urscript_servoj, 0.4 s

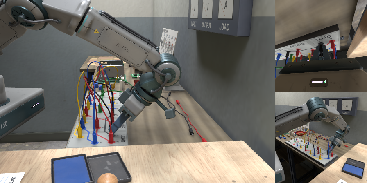R joints 33 63 43 76 -31 95 -160, 528 -91 51, -64 6 -77, -10 -99 0, 11. Torso joints 539. Base. Camera 695 -800 354, -13 96 -26, 99 14 -1
servoj([0.5837, 1.1020, 0.7425, 1.3343, -0.5367, 1.6638, -2.7935])
rq_move(230)
set_torso([0.539])
set_base([0.000, 0.000, 0.0000])

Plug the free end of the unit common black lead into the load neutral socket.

servoj([0.5805, 1.1222, 0.7330, 1.3357, -0.5482, 1.6383, -2.7922])
rq_move(238)
set_torso([0.538])
set_base([0.000, 0.000, -0.0002])
